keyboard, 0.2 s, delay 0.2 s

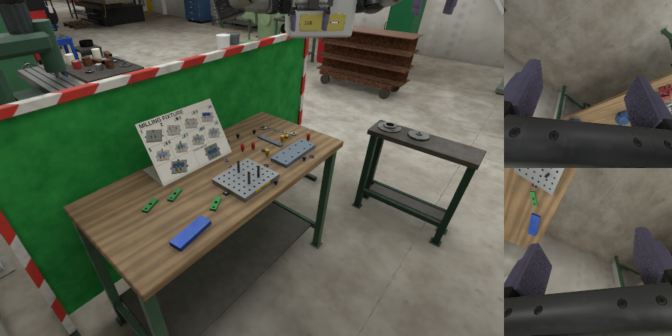R 188 187 1103, 0 100 0, 100 0 4, 94. L 578 138 1089, 0 100 0, 100 0 4, 94. Base. Camera 1739, 0 57 82, 100 1 0

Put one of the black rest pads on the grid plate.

B 2 -1 -1.7
